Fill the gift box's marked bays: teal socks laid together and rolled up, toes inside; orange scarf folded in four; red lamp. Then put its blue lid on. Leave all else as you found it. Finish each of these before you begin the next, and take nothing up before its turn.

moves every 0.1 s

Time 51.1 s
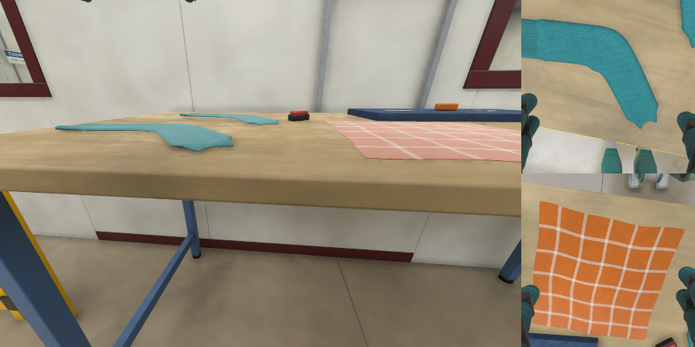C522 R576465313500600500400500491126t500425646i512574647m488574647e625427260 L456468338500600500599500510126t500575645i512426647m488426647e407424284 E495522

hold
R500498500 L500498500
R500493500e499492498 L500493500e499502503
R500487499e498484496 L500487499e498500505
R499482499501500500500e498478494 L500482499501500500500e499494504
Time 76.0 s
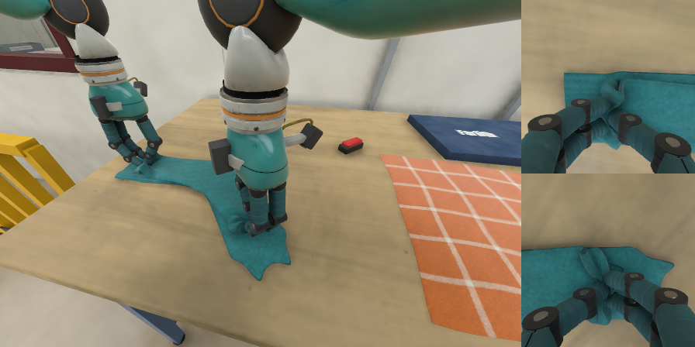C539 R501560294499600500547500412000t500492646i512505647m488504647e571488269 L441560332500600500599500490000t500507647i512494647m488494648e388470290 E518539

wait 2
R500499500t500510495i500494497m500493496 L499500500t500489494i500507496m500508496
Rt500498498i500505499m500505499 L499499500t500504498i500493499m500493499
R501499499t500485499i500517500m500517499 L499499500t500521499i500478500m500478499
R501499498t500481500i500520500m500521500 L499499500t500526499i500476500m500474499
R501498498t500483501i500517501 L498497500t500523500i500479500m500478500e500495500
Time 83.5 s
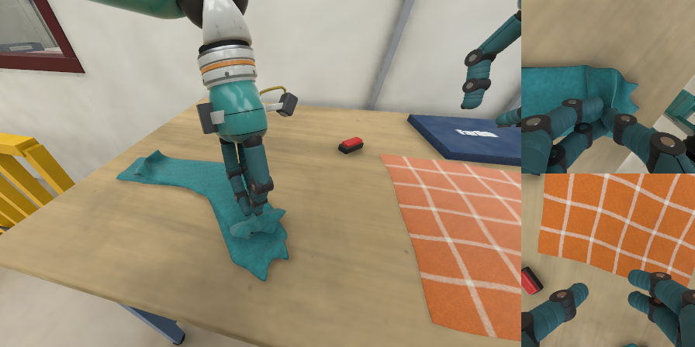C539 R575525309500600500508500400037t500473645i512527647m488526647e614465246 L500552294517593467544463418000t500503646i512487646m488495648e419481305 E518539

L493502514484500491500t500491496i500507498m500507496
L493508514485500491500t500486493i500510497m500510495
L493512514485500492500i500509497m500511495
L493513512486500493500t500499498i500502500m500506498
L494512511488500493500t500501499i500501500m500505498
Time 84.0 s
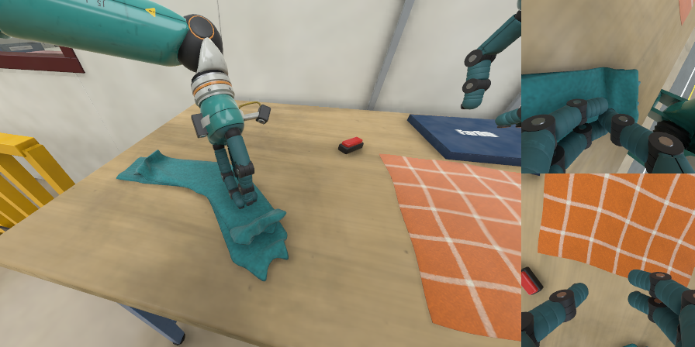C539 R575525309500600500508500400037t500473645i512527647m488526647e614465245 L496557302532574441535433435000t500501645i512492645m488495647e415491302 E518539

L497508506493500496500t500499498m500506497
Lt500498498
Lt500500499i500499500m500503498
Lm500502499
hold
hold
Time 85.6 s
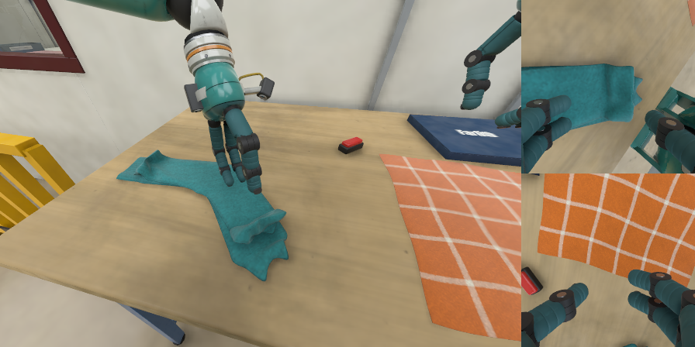C539 R575525309500600500508500400037t500473645i512527647m488526647e614465246 L496548303523588458541452423070t500544645i512457647m488457646e414480304 E518539

L507495488512500506500
L506496488512500507500
L506497488512500507500
L506498487511500506500
L506499488511500506500
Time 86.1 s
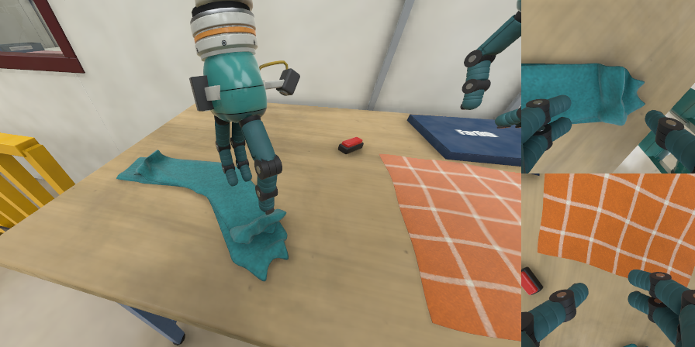C539 R575525309500600500508500400037t500473645i512527647m488526647e614465246 L499547296512597479546476414070t500544645i512457647m488457646e420474306 E518539

L506501488512500506500
L506504489512500507500
L506505489512500507500
L505507489512500506500
L504508491512500506500
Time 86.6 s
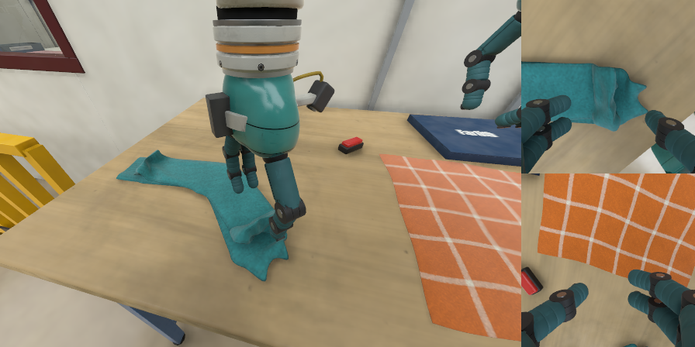C539 R575525309500600500508500400037t500473645i512527647m488526647e614465246 L502548291500600499547499412070t500544645i512457647m488457646e433472308 E518539

L504510492509500505500
L503511494507500504500
L501513496
L501514498
L500515499
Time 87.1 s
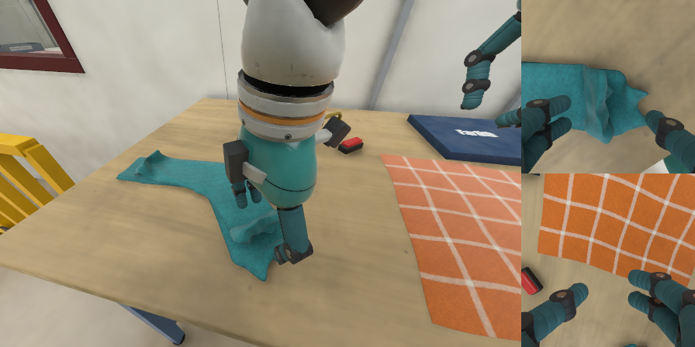C539 R575525309500600500508500400037t500473645i512527647m488526647e614465246 L503555288493599512547514413070t500544645i512457647m488457646e442476309 E518539

L500515500
L500514501
L500512500
hold
L500503500
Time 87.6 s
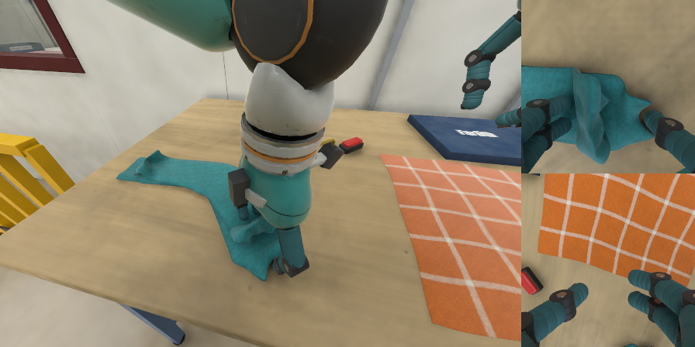C539 R575525309500600500508500400037t500473645i512527647m488526647e614465246 L503561288493599512547514413069t500543645i512457647m488457646e442480308 E518539

hold
Lt500502501
Lt500496501i500504500m500504500
Lt500495501i500505500m500505500
L499503502502500501500t500495500i500505500m500505500
L498503503t500495500i500505500m500505500
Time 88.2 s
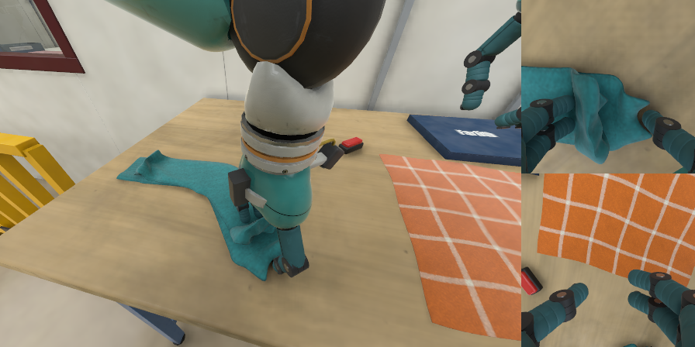C539 R575525309500600500508500400037t500473645i512527647m488526647e614465246 L504561288494599512546513412063t500541645i512461647m488461646e442480308 E518539

L498503504t500495500i500505500m500505500
L498503504502499502500t500495500i500505500m500505500
Li500505500m500505500
L497503503503500501500t500495500i500505500m500505500
Lt500495500i500505500m500505500
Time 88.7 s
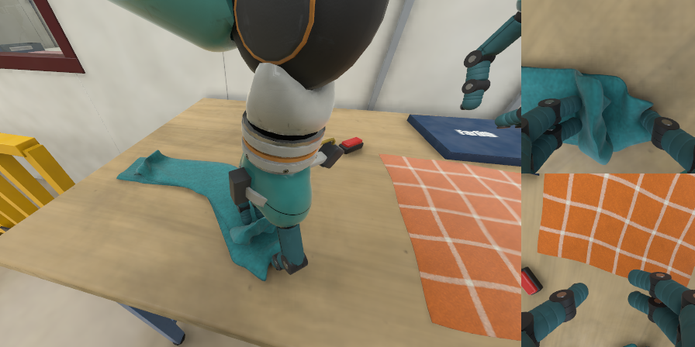C539 R575525309500600500508500400037t500473645i512527647m488526647e614465246 L503561289493599513546515413054t500539645i512468647m488468647e442480308 E518539

L497504503502500502500i500505500m500505500
L497504503t500495500i500505500m500505500
L497504504502499502500i500505500m500505500
R500500501 Li500505500m500505500
L497505504503500501500t500495500i500505500m500505500
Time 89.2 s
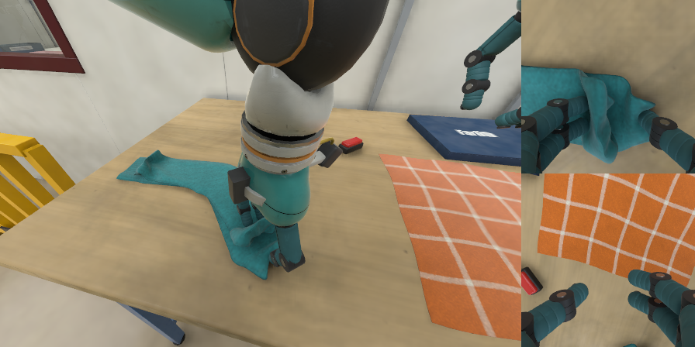C539 R575525309500600500508500400037t500473645i512527647m488526647e614465246 L503561289492599514546516413045t500537645i512475647m488475647e442479308 E518539

L497505504503500502500i500505500m500505500
L497505505i500505500m500505500
L497505505503500502500t500500501i500505500m500505500
Li500505500m500505500
L496506505503499502500i500505500m500505500
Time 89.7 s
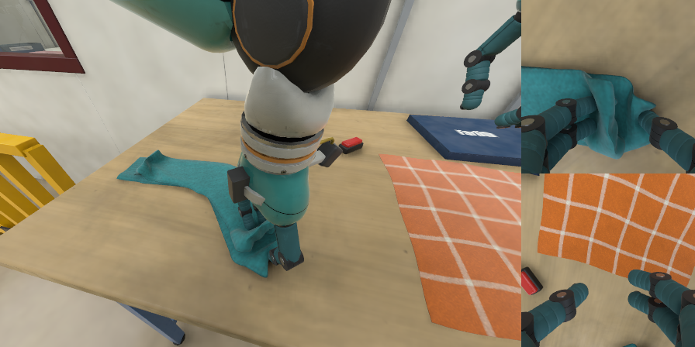C539 R575525309500600500508500400037t500473645i512527647m488526647e614465246 L503561290492598516546518413037t500538645i512483647m488484647e443479308 E518539

L496507505503499502500i500505500m500505500
L496507505t500500501i500505500m500505500
L496507505503500502500i500505500m500505500
L496508505504500503500t500500501i500506500m500505500
L496508505i500506500m500505500
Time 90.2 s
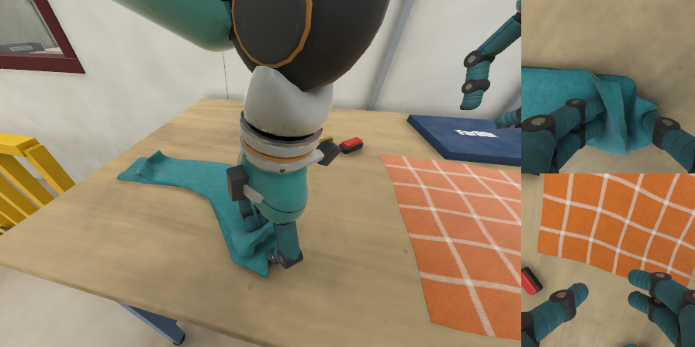C539 R575525309500600500508500400037t500473645i512527647m488526647e614465246 L502561291492598517546519413033t500540645i512491647m488491647e443479308 E518539

L496509506i500506500m500505500
Lt500500501i500506500m500505500
Li500506500m500505500
Lt500499500i500505499m500506499
Lt500496500i500503498m500502499
Lt500491500i500505497m500504498
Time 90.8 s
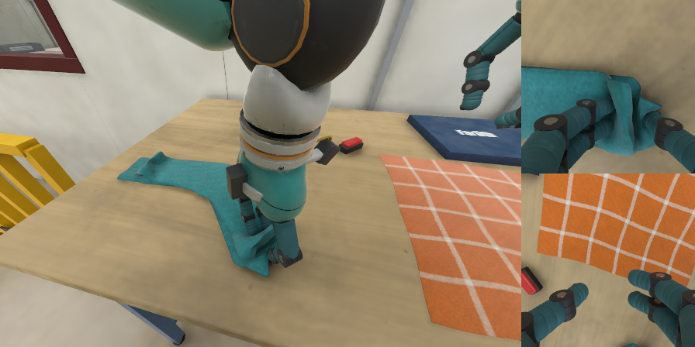C539 R575525309500600500508500400037t500473645i512527647m488526647e614465246 L502561291492598517546519413027t500542644i512499647m488498646e442479308 E518539

Lt500485499i500507496m500506496
Lt500484499i500508496m500507496
Lt500485499m500506497
L497506503t500490500i500505499m500505499
Lt500494500i500504499m500505499
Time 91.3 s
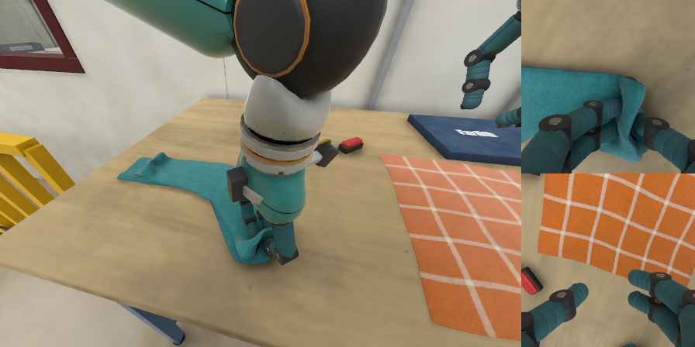C539 R575525309500600500508500400037t500473645i512527647m488526647e614465246 L502562292491598518546520413005t500527643i512506643m488505642e443479308 E518539

Lt500494499
Lt500494499
Lm500503499
Lt500492499i500505498m500505498
L498501501498500499500t500488497i500507496m500507496
L499498501495500498500t500488497m500507496
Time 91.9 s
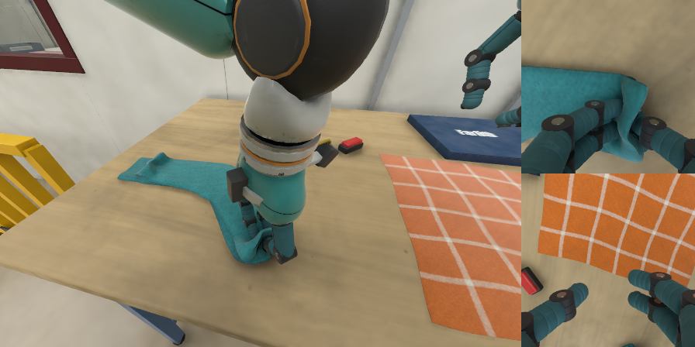C539 R575525309500600500508500400037t500473645i512527647m488526647e614465246 L502562292491598517546520413001t500525643i512507643m488507643e442479308 E518539

L500497500496500498500t500488497i500507496
hold
Lt500488496
hold
Lt500488496
hold
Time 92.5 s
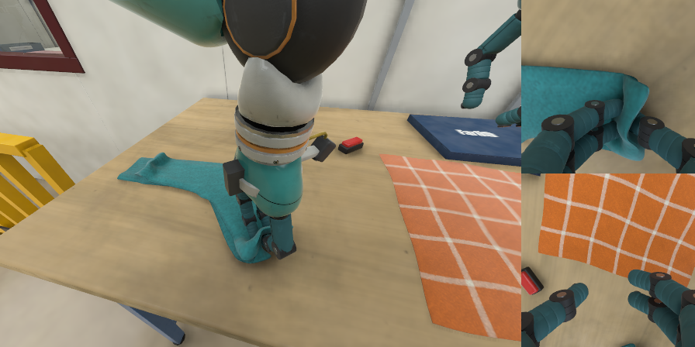C539 R575525309500600500508500400037t500473645i512527647m488526647e614465246 L502561291493599514546516413000t500524644i512507643m488507643e440479308 E518539

hold
L499496502494500498500
L497491505489500495500
L496488508487500493500
L496488508486500493500
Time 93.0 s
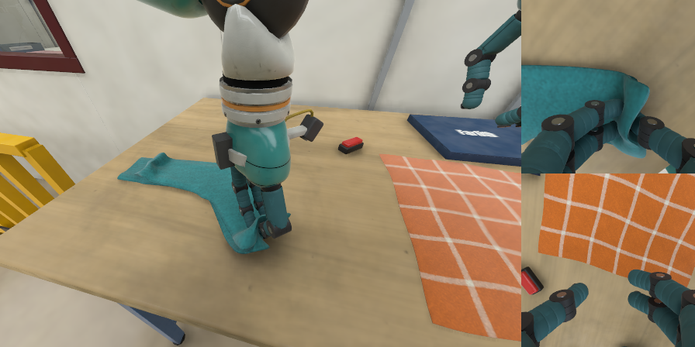C539 R575525309500600500508500400037t500473645i512527647m488526647e614465246 L501557293501600498547498412000t500524644i512507643m488507643e432477308 E518539

L496490508485500492500
L496492508485500492500
L495493509486500493500
L495494510486500493500
L495497510486500493500
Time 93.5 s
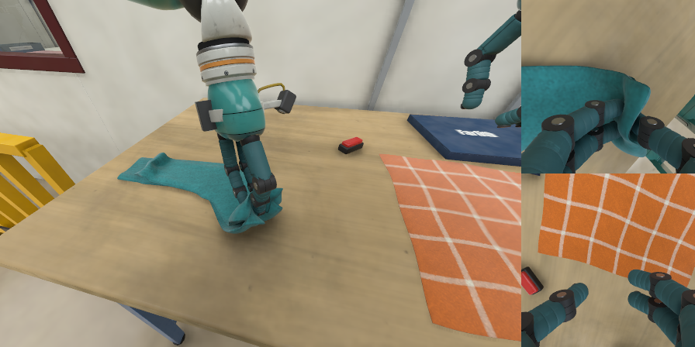C539 R575525309500600500508500400037t500473645i512527647m488526647e614465246 L499552298515595471544468416000t500524644i512507643m488507643e419477306 E518539

L495499510486500493500
L495501510486500492500e491510496
L495504511486500492500
L495508511486500493500
L494512510486500493500
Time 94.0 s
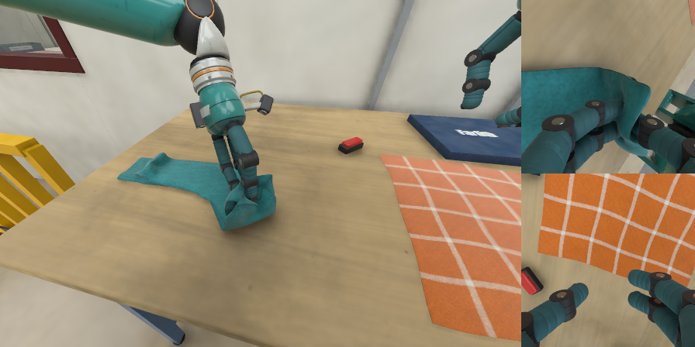C539 R575525309500600500508500400037t500473645i512527647m488526647e614465246 L496554303528580447538441429000t500524644i512507643m488507643e415484303 E518539

L495513509487500493500
L496512508489500494500
L498507504
L499502501499500499500
L500500500
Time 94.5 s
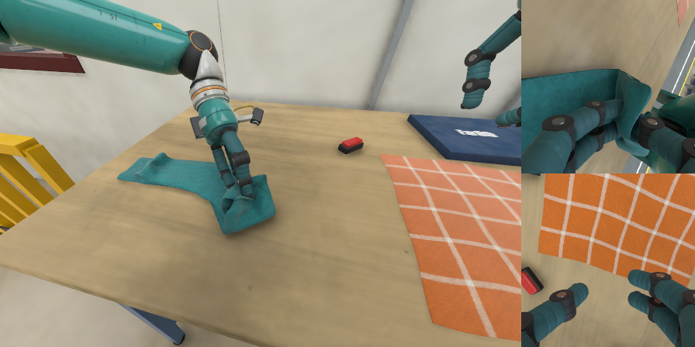C539 R575525309500600500508500400037t500473645i512527647m488526647e614465246 L494558305533571438533429437000t500524644i512507643m488507643e417492302 E518539

hold
hold
hold
L499502502
L497504505
L497505506
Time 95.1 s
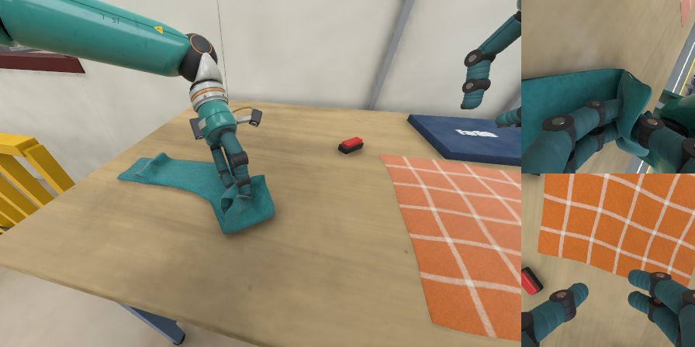C539 R575525309500600500508500400037t500473645i512527647m488526647e614465246 L494559307533571438533430437000t500524644i512507643m488507643e417492302 E518539

L498505505
L499504503
L499502501
hold
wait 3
L500499500
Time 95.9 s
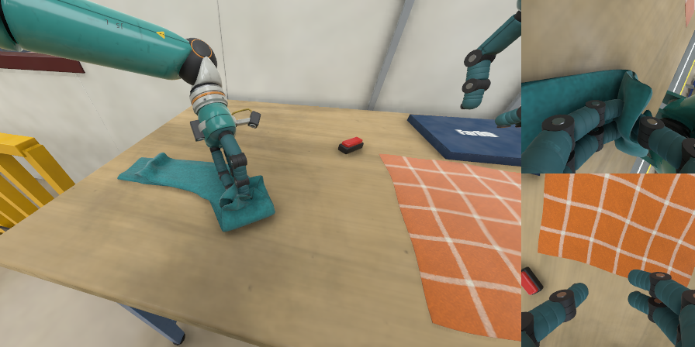C539 R575525309500600500508500400037t500473645i512527647m488526647e614465246 L493560308533571438533430437000t500524644i512507643m488507643e418493302 E518539

L500498501t500495498i500493501m500493501
L500498501t500509501i500468505m500469505
L499498501t500519502i500456504m500456504
L499497501t500520502
L498496503501500501500i500472499m500471499
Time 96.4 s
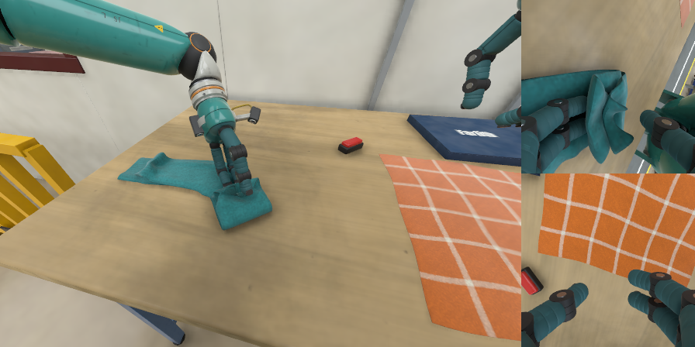C539 R575525309500600500508500400037t500473645i512527647m488526647e614465246 L493558308533571438533430437052t500541645i512472647m488473646e418492302 E518539

L496494507502500502500i500476499m500475499
L494489510504500503500i500478498m500477498
L496486506508500504500i500482498m500481498
L500485499512501505500i500488499m500488499
L504485492514502507500i500501501m500501501
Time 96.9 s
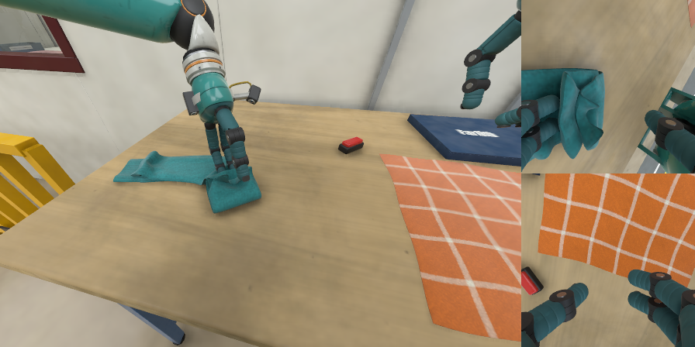C539 R575525309500600500508500400037t500473645i512527647m488526647e614465246 L492551310527582449537443427080t500544645i512447645m488446645e415485303 E518539

L505488488515501508500i500508502m500508502
L507489486516501508500i500509501m500510501
L507490485516501507500i500506501m500507501
L507492485515501507500
L507494485515502508500e514481505
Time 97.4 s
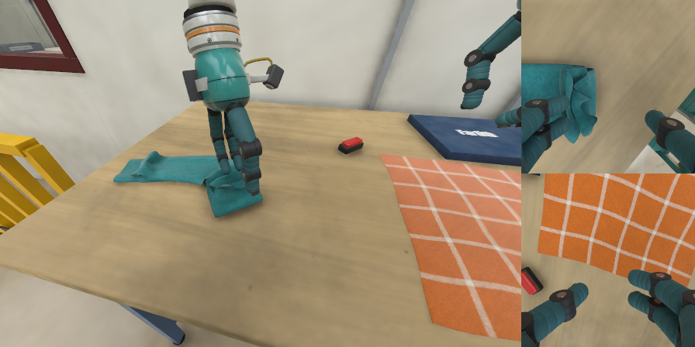C539 R575525309500600500508500400037t500473645i512527647m488526647e614465246 L495546303513596476542473413071t500544645i512456647m488457647e416474305 E518539

L507497486515502508500i500501500
L507500486516501508500
L506504485516501508500
L506505486515501507500
L506506487514501506500
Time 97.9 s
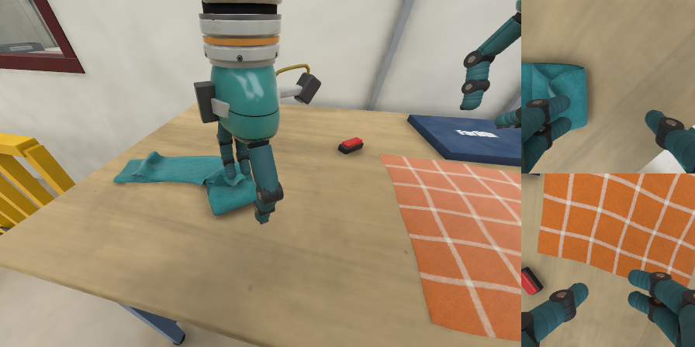C539 R575525309500600500508500400037t500473645i512527647m488526647e614465246 L498547297499600503541503409070t500544645i512457647m488457647e428468308 E518539

L505505489512501506500
L503503494507501504500
hold
hold
hold
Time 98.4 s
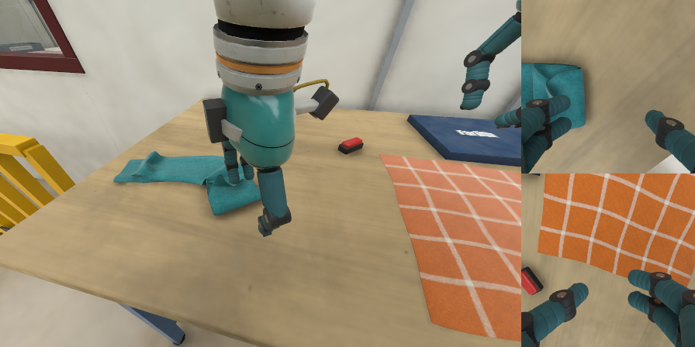C539 R575525309500600500508500400037t500473645i512527647m488526647e614465246 L500549294493599514540516410070t500544645i512457647m488457647e436469309 E518539

L494502508501499500500t500496500i500504500m500504500
L488504517501498500500t500495500i500505500m500505500
L484507522501498500500t500495500i500505500m500505500
L483510523501498500500t500495500i500505500m500505500
L487515518t500495500i500505500m500505500
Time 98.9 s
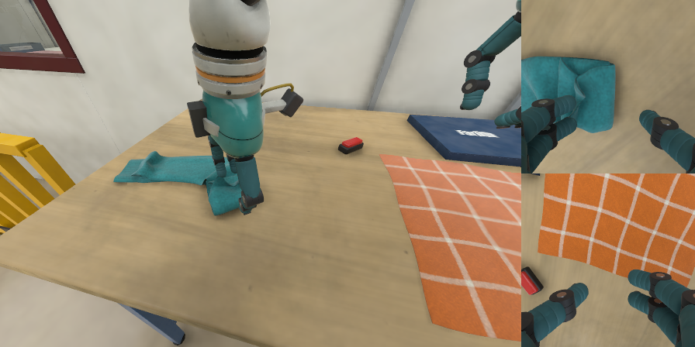C539 R575525309500600500508500400037t500473645i512527647m488526647e614465246 L492553304493599516543517411058t500538645i512463647m488463647e429469308 E518539

L493521511500499500500t500495500i500505500m500505500
L497521504t500495500i500505500m500505500
L500517501t500495500i500505500m500505500
L500509500t500495500i500505500m500505500
Lt500495500i500505500m500505500
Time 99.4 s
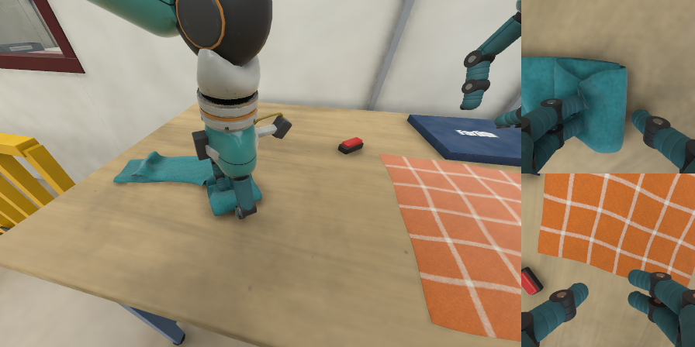C539 R575525309500600500508500400037t500473645i512527647m488526647e614465246 L491561306493598516543517411043t500530645i512470647m488470647e428474308 E518539

Lt500495500i500505500m500505500
Lt500495500i500505500m500506500
Lt500495500i500505500m500506500
Lt500495500i500505500m500506500
Lt500495500i500505500m500506500
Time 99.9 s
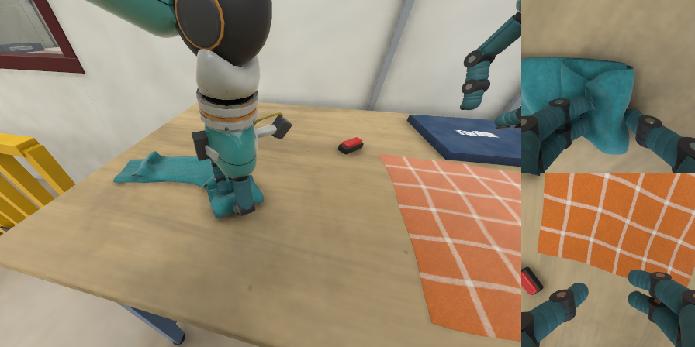C539 R575525309500600500508500400037t500473645i512527647m488526647e614465246 L491561306493598516543517411029t500522645i512477647m488477647e428474308 E518539

Lt500495500i500505500m500506500
Lt500495500i500505500m500506500
Lt500495500i500506500m500506500
Lt500495500i500506500m500507499
Lt500495500i500506500m500507499
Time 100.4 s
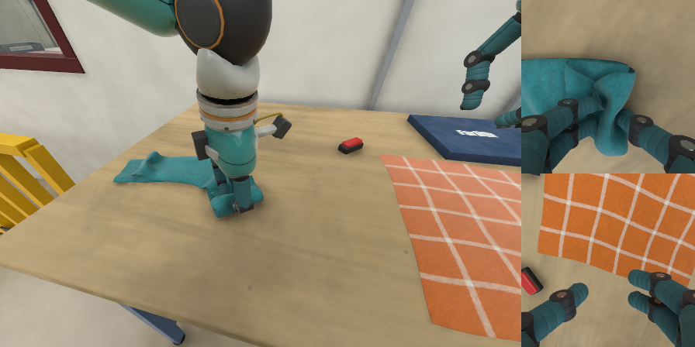C539 R575525309500600500508500400037t500473645i512527647m488526647e614465246 L491561306493598516543517411015t500515646i512484647m488484647e428474308 E518539

Lt500495500i500506500m500507499
Lt500495500i500506500m500506500
Lt500495500i500506500m500506500
Lt500494499i500507499m500506499
Lt500494499i500507499m500508499
Lt500498499i500508499
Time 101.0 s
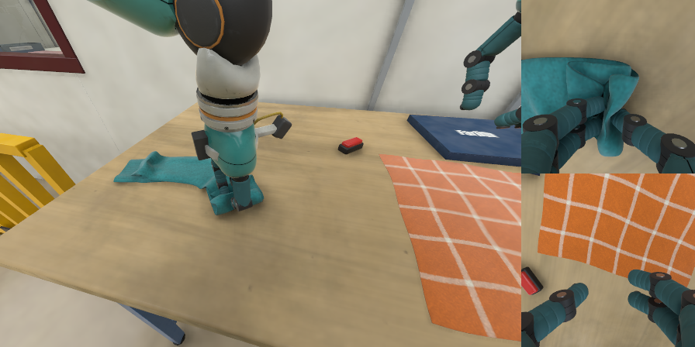C539 R575525309500600500508500400037t500473645i512527647m488526647e614465246 L491561306493598516543517411004t500511646i512490648m488489648e428474308 E518539

Li500505499m500507499
Lt500492497i500506497m500506497
Lt500486494i500510495m500509495
Lt500481492i500513494m500512494
Lt500482492
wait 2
L499496503496498499500
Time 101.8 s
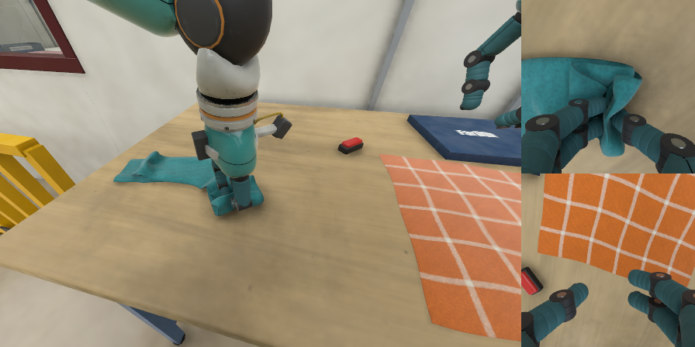C539 R575525309500600500508500400037t500473645i512527647m488526647e614465246 L491561306493599516543517411002t500510646i512492648m488492647e428474308 E518539

L497488507491495496500
L495483510489494493500
L493482511487493493500
L494485511487492492500
L494488512488492491500e479495494
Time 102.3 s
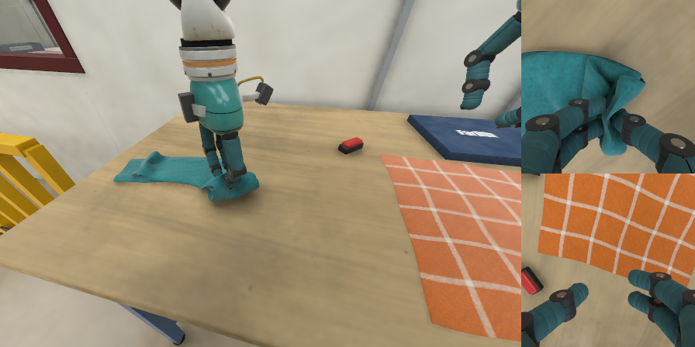C539 R575525309500600500508500400037t500473645i512527647m488526647e614465246 L489553310504600495554493416001t500510646i512492648m488492647e416471305 E518539

L493491513489492491500
L493493513489491491500
L493495513489491491500i500513494
L492496513489491491500
L492498513489491491500
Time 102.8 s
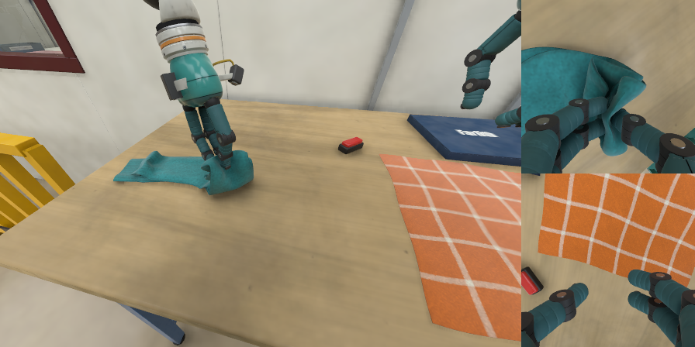C539 R575525309500600500508500400037t500473645i512527647m488526647e614465246 L485549317523594476564467431001t500510646i512492647m488493647e407472301 E518539

L493499513489491490500
L492503514490491490500
L491507515491491489500
L491510515491491489500
L491513515491490489500
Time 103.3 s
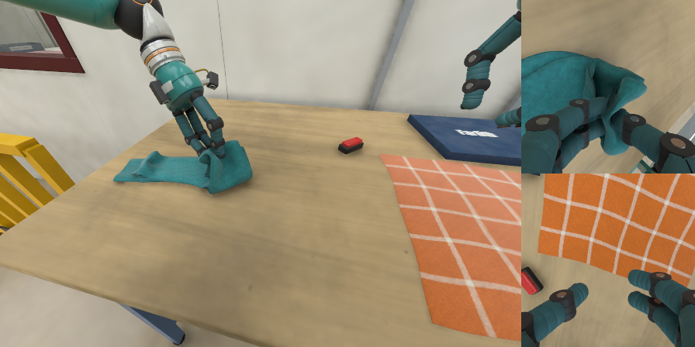C539 R575525309500600500508500400037t500473645i512527647m488526647e614465246 L481551324546582465565442450000t500510646i512493647m488493646e401479298 E518539

L492514513493491489500
L492513512494492491500
L495509508496494494500
hold
hold
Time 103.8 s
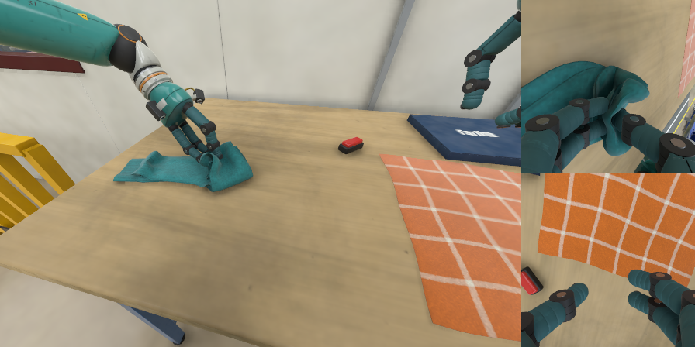C539 R575525309500600500508500400037t500473645i512527647m488526647e614465246 L478556329561571465561429464000t500510646i512493647m488494646e399487295 E518539

hold
L499500500
L499499501t500490495i500505497m500504498
L499498501t500510499i500486501m500485501
L499498500t500529500i500470501m500470501
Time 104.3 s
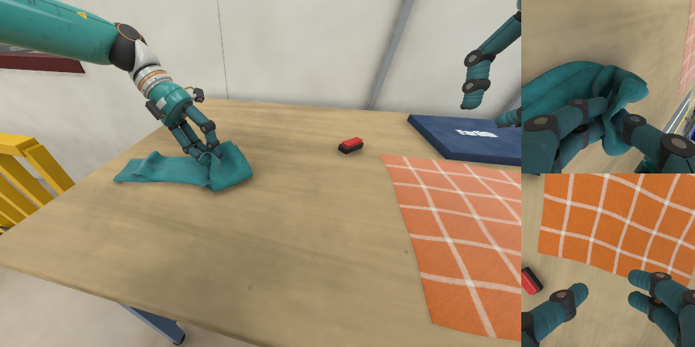C539 R575525309500600500508500400037t500473645i512527647m488526647e614465246 L478556330561571465561430464001t500511646i512492647m488493646e399487295 E518539

L499497501t500531500m500466500
L497495502501501501500t500524499i500476499
L493489504502502503500t500511499m500488499
L491484504504503505500
L496484501508504508500
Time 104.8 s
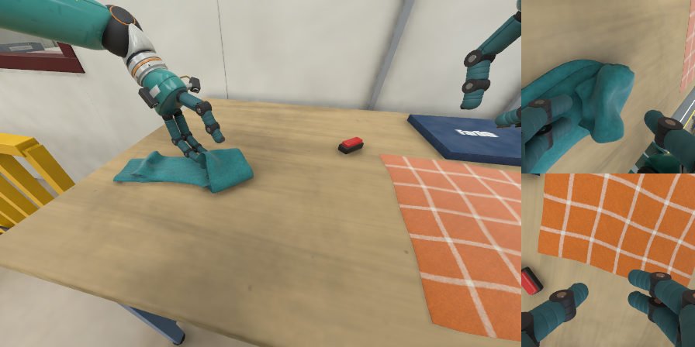C539 R575525309500600500508500400037t500473645i512527647m488526647e614465246 L475551331557575466563434460069t500543646i512458647m488458647e398483296 E518539

L502488497510506510500
L508491494511507511500
L510494492512507512500e507479506
L511495490512507512500
L512495489512507512500
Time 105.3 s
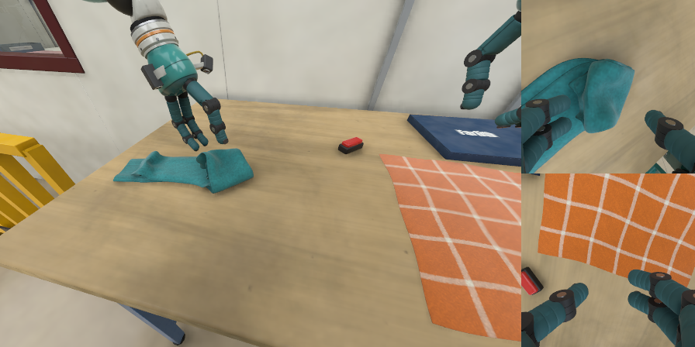C539 R575525309500600500508500400037t500473645i512527647m488526647e614465246 L478546328536591478569459440070t500544646i512457647m488457647e400472298 E518539

L512497489512506512500
L511497490512506512500
L511498490511507512500
L511500489511507513500
L511502489512507513500
